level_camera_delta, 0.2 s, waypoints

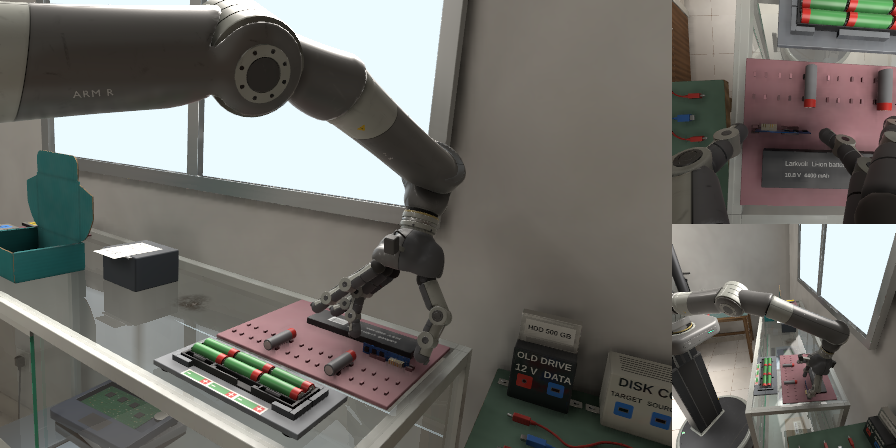R 109 313 702, -21 94 -28, -83 -2 56, 97, tips 0 -61 176, 30 125 157, 0 59 178, -30 122 159. Base. Camera 352, 2 19 98, 100 -8 0

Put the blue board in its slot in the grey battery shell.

R500511501500500500499t500500500i500500500m500500500r500503497 B500500500
